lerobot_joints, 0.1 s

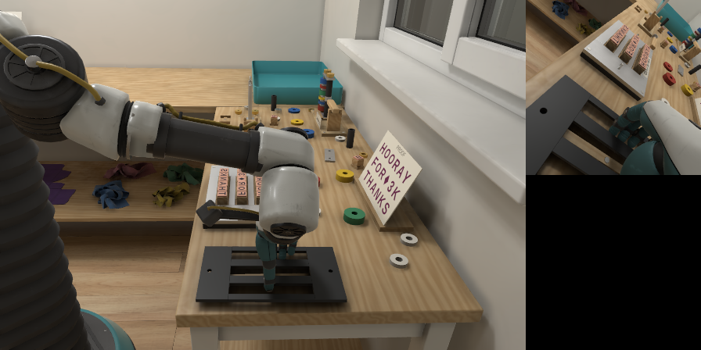R joints 18 51 44 88 -77 -95, 346 -577 21, 0 0 -100, 64 77 0, 56, tips 15 11 124, 21 82 125, 4 82 125, -13 82 122, -27 78 109. Torso joints 417. Base. Camera -18 -950 473, 60 65 -46, 74 -67 2
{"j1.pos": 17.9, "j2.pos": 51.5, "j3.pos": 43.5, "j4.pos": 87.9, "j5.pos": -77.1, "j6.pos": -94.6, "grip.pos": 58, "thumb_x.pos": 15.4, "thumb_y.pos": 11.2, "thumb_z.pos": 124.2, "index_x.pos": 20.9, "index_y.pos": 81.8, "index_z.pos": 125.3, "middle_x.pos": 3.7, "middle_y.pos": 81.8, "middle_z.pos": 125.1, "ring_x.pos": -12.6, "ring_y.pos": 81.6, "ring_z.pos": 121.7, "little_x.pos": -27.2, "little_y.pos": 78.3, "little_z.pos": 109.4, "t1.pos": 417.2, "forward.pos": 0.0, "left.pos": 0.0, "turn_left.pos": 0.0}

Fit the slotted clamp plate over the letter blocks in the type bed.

{"j1.pos": 17.1, "j2.pos": 51.9, "j3.pos": 44.7, "j4.pos": 88.4, "j5.pos": -77.0, "j6.pos": -93.9, "grip.pos": 43, "thumb_x.pos": 16.0, "thumb_y.pos": 22.5, "thumb_z.pos": 123.2, "index_x.pos": 20.7, "index_y.pos": 74.3, "index_z.pos": 124.3, "middle_x.pos": 3.8, "middle_y.pos": 77.5, "middle_z.pos": 124.3, "ring_x.pos": -12.4, "ring_y.pos": 80.8, "ring_z.pos": 121.7, "little_x.pos": -27.0, "little_y.pos": 78.9, "little_z.pos": 109.5, "t1.pos": 417.2, "forward.pos": 0.1, "left.pos": 0.0, "turn_left.pos": 0.0}
